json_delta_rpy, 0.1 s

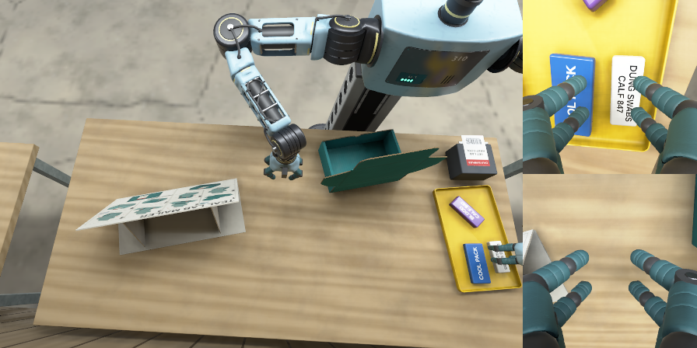R 326 -361 930, 0 0 -100, 0 100 0, 39, tips 19 -28 131, 19 28 131, -19 28 131, -19 -28 131. L 531 338 843, -10 -10 -99, -15 99 -8, 44, tips 19 30 131, 19 -30 131, -19 -30 131, -19 31 131. Base. Camera 655 -412 1857, -32 -1 -95, -5 100 0

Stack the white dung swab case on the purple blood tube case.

{"left": {"position": {"x": 0.6, "y": 1.0, "z": -0.1}, "rotation": {"roll": 0.4, "pitch": -0.2, "yaw": -0.1}, "grip": 0.40}}
